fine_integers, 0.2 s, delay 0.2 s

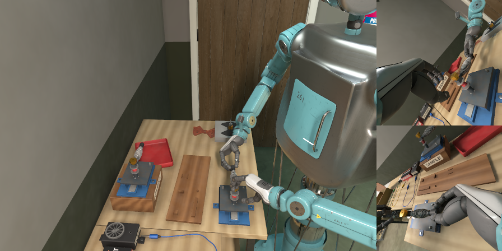R 292 -150 84, 14 94 -30, 81 -29 -51, 10, tips 15 32 124, 24 57 125, 6 58 125. L 341 32 124, 40 -44 -80, -36 73 -58, 32, tips 16 -23 124, 24 -71 125, 6 -71 125. Base. Camera 657 649 825, -20 -82 -53, -97 25 -3
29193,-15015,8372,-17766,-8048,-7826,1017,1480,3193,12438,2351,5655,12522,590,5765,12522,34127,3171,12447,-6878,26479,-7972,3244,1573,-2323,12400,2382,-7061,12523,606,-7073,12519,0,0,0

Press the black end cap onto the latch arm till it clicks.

29260,-14623,8430,-17855,-7950,-7795,0,1614,4590,12013,2192,4853,12219,584,5246,12253,34102,3158,12474,-6875,26475,-7971,3210,1599,-2321,12398,2377,-6995,12521,561,-7044,12516,2,0,0
